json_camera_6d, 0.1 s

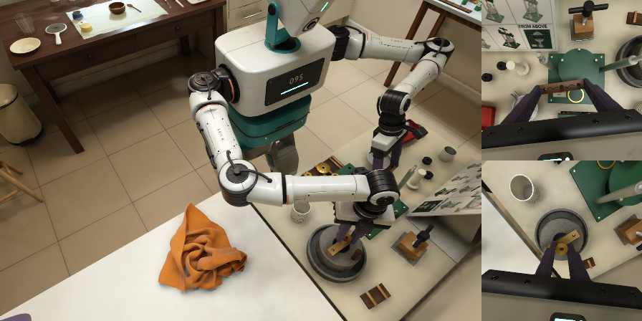R 294 214 841, -1 61 79, 99 11 -8, 26. L 468 39 978, 20 76 62, -73 54 -43, 99. Base. Camera 923, 1 -61 -79
{"right": {"position": [0.294, 0.214, 0.841], "rotation": [0.132, -0.784, 0.606, 0.991, 0.108, -0.076], "gripper": 0.026}, "left": {"position": [0.468, 0.039, 0.978], "rotation": [0.657, 0.361, -0.662, -0.725, 0.541, -0.425], "gripper": 0.099}, "base": [0.000, 0.000, 0.000]}

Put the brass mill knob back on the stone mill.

{"right": {"position": [0.293, 0.221, 0.853], "rotation": [0.141, -0.783, 0.605, 0.990, 0.115, -0.082], "gripper": 0.000}, "left": {"position": [0.468, 0.039, 0.978], "rotation": [0.657, 0.360, -0.662, -0.725, 0.541, -0.425], "gripper": 0.089}, "base": [0.000, 0.000, 0.000]}
